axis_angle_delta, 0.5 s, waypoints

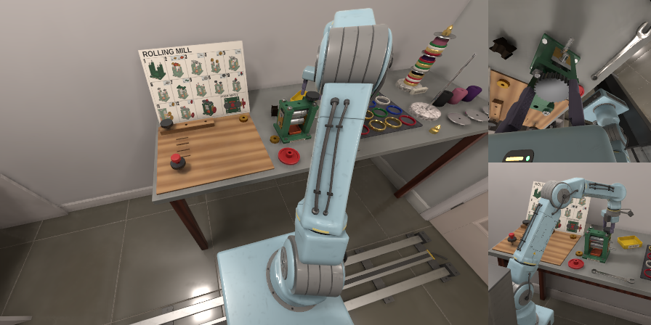R 549 -260 176, 0 0 -100, -69 -72 0, 57. Base. Camera 14 166 556, 61 -16 -78, -25 -97 0

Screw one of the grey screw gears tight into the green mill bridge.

position: 1.4 -1.0 0.0; rotation: 0.00 0.00 1.00 39.0
base: 0.0 0.0 0.0
